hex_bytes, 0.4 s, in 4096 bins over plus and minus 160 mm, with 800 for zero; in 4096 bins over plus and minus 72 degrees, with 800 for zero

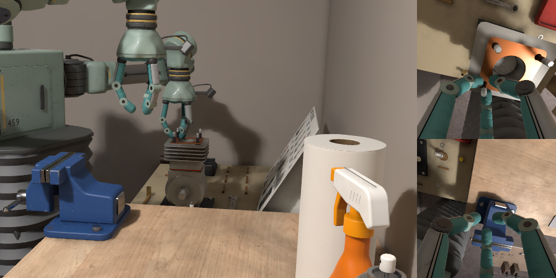R -129 145 995, 0 100 0, -36 0 -93, 22, tips 0 -19 146, 16 10 147, -16 10 146. L -76 279 1400, 1 100 -1, 63 -1 -77, 14, tips 0 13 147, 10 -9 147, -16 -10 147. Base. Camera 494, 1 21 98, 100 -3 0

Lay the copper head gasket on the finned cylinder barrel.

800800800800800800D83800800800800800800800800800800800800800800800CD180097287997372F8B76B474B8A7800800800
